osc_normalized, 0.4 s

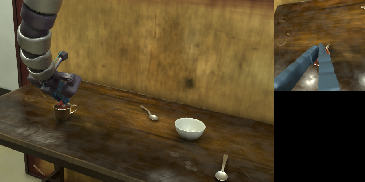R 476 331 78, 37 58 -73, 81 -59 -6, 1. Camera 306 -834 592, 34 86 -37, 94 -34 6

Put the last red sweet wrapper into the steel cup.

[-0.005, 0.001, -0.064, 0.002, -0.004, -0.003, 0.76]
